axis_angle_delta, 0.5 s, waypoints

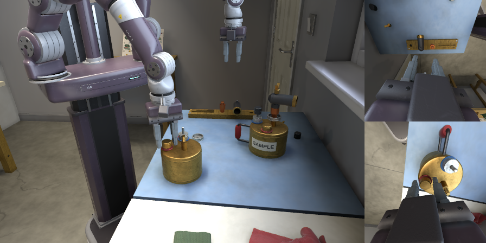R 427 19 119, 0 0 -100, 35 94 0, 38. L 268 458 271, 1 -1 -100, -85 -52 0, 39. Base. Camera 997 -320 486, -74 52 -42, 59 80 -5

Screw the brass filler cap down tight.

right position: 0.0 0.0 0.1; rotation: 0.00 -0.01 1.00 37.4; gripper: 0.0
left position: 0.0 0.0 0.0
base: 0.0 0.0 0.0
